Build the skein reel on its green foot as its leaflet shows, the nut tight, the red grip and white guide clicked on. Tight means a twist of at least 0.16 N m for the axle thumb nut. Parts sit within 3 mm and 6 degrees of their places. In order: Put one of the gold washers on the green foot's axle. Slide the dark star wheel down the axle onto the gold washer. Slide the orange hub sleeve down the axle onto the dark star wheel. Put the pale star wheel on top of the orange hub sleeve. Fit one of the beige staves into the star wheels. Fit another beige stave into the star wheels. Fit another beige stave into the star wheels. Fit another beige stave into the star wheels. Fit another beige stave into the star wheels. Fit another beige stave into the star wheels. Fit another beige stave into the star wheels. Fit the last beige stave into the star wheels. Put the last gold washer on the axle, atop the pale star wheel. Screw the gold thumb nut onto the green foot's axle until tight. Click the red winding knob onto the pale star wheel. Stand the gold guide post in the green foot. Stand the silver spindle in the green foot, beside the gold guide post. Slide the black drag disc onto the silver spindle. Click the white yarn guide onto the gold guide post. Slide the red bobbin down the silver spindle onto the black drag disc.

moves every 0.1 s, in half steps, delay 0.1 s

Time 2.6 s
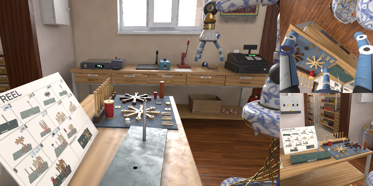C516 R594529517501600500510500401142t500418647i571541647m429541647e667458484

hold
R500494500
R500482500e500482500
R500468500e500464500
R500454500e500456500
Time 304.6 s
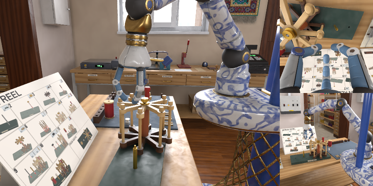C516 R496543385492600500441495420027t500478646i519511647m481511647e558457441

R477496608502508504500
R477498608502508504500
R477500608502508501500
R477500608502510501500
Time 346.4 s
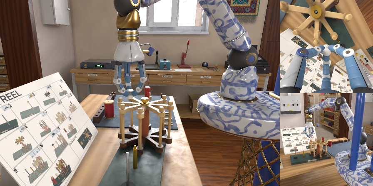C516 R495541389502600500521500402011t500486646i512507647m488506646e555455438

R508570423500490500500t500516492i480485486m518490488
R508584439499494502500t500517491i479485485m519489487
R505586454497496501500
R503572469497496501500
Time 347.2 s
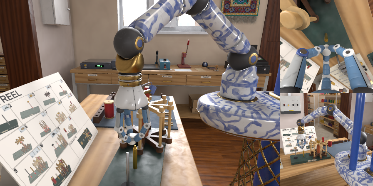C516 R496567370502600500529500404010t500487646i511507647m489506646e545470424

hold
hold
R502502504m513492492
R506504506499500497500
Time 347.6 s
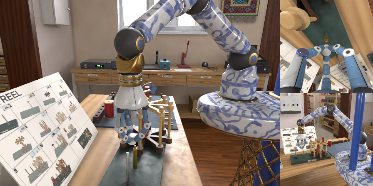C516 R496567370502600500530499404011t500486646i512507647m488506646e545470424

R505506508
R505506508
R506506506
R506506506501500498500
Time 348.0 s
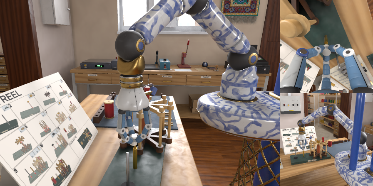C516 R498568371503600500530499404011t500486646i512507647m488506646e545470425

R504506505
R502508504
R501510503
R500510500
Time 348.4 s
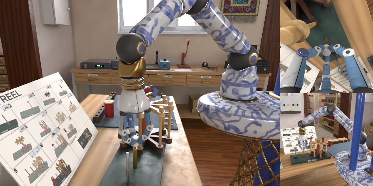C516 R499570372504600500530499404011t500486646i512507647m488506646e545470425

R500510500
R502510501
R502510501
R500510500
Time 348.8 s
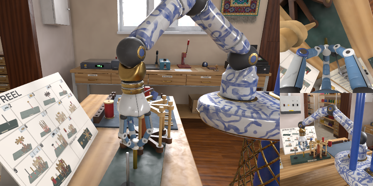C516 R499572372504600500530499404011t500486646i512507647m488506646e544471425

R499514502i484487489m514492491
R499518502t501515493i482486488m516490490
R498500499t501517491i480485486m518489488
R500498500i478487485m519489487
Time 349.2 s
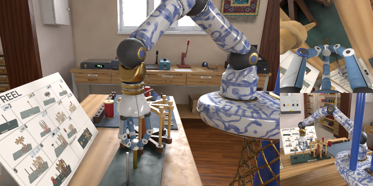C516 R499573372504600500530499404010t500487646i512507646m489506645e544471425

R500500500
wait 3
R500498500t500515492i480487487m518490489
R500496500t500512494i484490490m514493492
hold
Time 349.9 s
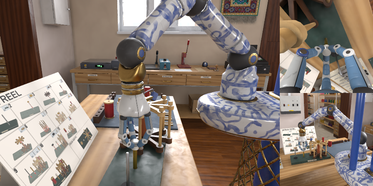C516 R499573372504600500530499404010t500487646i511507646m489506645e544471425

hold
R500502500
R500504500
hold
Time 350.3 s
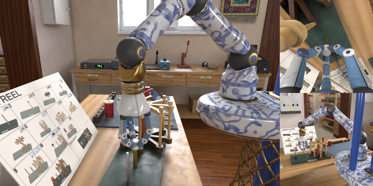C516 R498573372504600500530499404011t500487646i511507647m488506646e544471425

hold
Rt500506497i492494496m507496496
R502502501498502499500t500499500i499500500m501500500
Ri501500500m499500500
Rt500499500i501501500m499501500
Rt500498500i502501500m498501500
